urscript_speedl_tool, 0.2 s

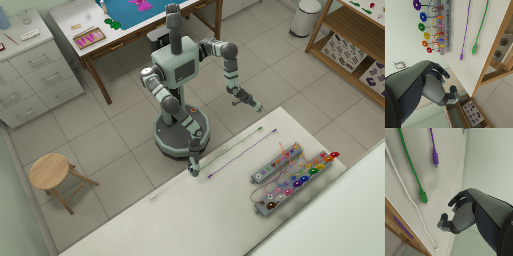R -52 1514 573, -52 77 -37, 58 0 -82, 12, tips 14 22 90, 14 57 92, 6 36 62, -8 34 56. L 390 1445 987, 53 75 38, -57 -1 82, 13, tips 14 -22 90, 15 -57 92, 5 -37 62, -9 -33 56. Base. Camera 1570, -2 86 50, 100 3 0

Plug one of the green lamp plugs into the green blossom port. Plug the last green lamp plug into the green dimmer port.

speedl(in_tool([0.005, -0.001, 0.006, 0.00, 0.00, 0.00]), a=5) # right
rq_move(216) # right
set_thumb([0.000, 0.000, 0.000]) # right
set_index([0.000, 0.000, 0.000]) # right
set_middle([0.000, 0.000, 0.000]) # right
set_ring([0.000, 0.000, 0.000]) # right
speedl(in_tool([0.034, -0.051, 0.038, 0.00, 0.00, 0.00]), a=5) # left
rq_move(215) # left
set_thumb([0.000, 0.000, 0.000]) # left
set_index([0.000, 0.000, 0.000]) # left
set_middle([0.000, 0.000, 0.000]) # left
set_ring([0.000, 0.000, 0.000]) # left
set_base([0.000, 0.000, 0.00])
